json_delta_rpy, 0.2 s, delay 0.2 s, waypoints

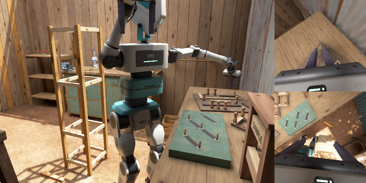R 405 -241 544, 0 0 -100, 0 -100 0, 128. L 145 885 102, -9 50 -86, 98 18 0, 26. Base. Camera 1126 -659 515, -83 48 -27, 50 87 -1

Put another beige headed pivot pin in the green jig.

{"right": {"position": {"x": 0.2, "y": 0.4, "z": -0.2}}, "left": {"position": {"x": -0.3, "y": 0.0, "z": -0.9}, "rotation": {"roll": -0.2, "pitch": 0.0, "yaw": -0.3}}, "base": {"forward": -0.7, "left": 0.0, "turn_left": 0.0}}
